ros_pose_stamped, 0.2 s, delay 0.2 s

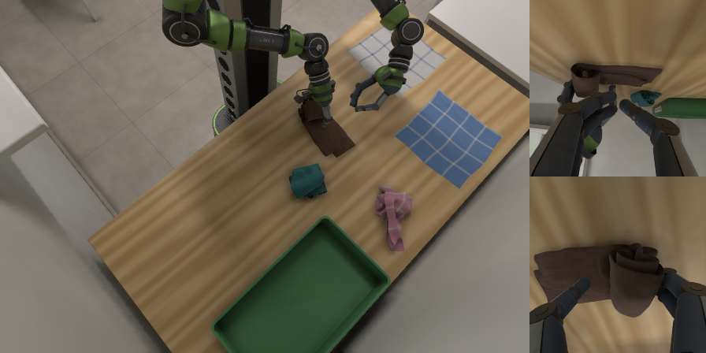R 305 -70 815, 9 -3 -100, -96 26 -10, 76, tips 0 -47 146, 12 46 146, -12 46 147. L 388 16 873, -18 -77 -61, 97 -24 0, 4, tips 0 11 146, 12 -10 147, -12 -10 147. Base. Camera 587 -572 1750, -24 23 -94, 68 73 1
right_pose: {position: {x: 0.3054, y: -0.0698, z: 0.8152}, orientation: {x: -0.608, y: 0.792, z: -0.039, w: 0.029}}
right_gripper: {position: 0.0763}
right_thumb: {thumb_x: 0.0000, thumb_y: -0.0471, thumb_z: 0.1457}
right_index: {index_x: 0.0115, index_y: 0.0464, index_z: 0.1464}
right_middle: {middle_x: -0.0115, middle_y: 0.0462, middle_z: 0.1467}
left_pose: {position: {x: 0.3879, y: 0.0158, z: 0.8727}, orientation: {x: 0.707, y: 0.555, z: -0.344, w: 0.273}}
left_gripper: {position: 0.0038}
left_thumb: {thumb_x: 0.0000, thumb_y: 0.0110, thumb_z: 0.1457}
left_index: {index_x: 0.0115, index_y: -0.0101, index_z: 0.1465}
left_middle: {middle_x: -0.0115, middle_y: -0.0097, middle_z: 0.1467}
base: {forward: 0.0000, left: 0.0000, turn_left: 0.000}

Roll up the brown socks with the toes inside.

right_pose: {position: {x: 0.3236, y: -0.0725, z: 0.8238}, orientation: {x: -0.626, y: 0.778, z: -0.040, w: 0.033}}
right_gripper: {position: 0.0766}
right_thumb: {thumb_x: 0.0000, thumb_y: -0.0472, thumb_z: 0.1461}
right_index: {index_x: 0.0115, index_y: 0.0459, index_z: 0.1467}
right_middle: {middle_x: -0.0115, middle_y: 0.0465, middle_z: 0.1467}
left_pose: {position: {x: 0.3876, y: 0.0155, z: 0.8727}, orientation: {x: 0.707, y: 0.554, z: -0.344, w: 0.273}}
left_gripper: {position: 0.0047}
left_thumb: {thumb_x: 0.0000, thumb_y: 0.0115, thumb_z: 0.1461}
left_index: {index_x: 0.0115, index_y: -0.0103, index_z: 0.1465}
left_middle: {middle_x: -0.0115, middle_y: -0.0100, middle_z: 0.1468}
base: {forward: -0.0001, left: -0.0002, turn_left: 0.000}
